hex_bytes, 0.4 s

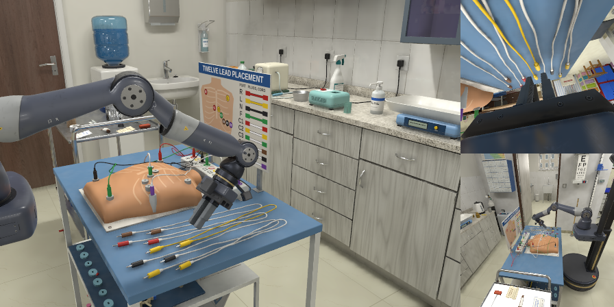R -94 507 923, -56 71 -42, 60 0 -80, 18. Base. Camera 563, 0 32 95, 100 1 0

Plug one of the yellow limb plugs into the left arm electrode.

7F08169F482866A81DDDF800800800
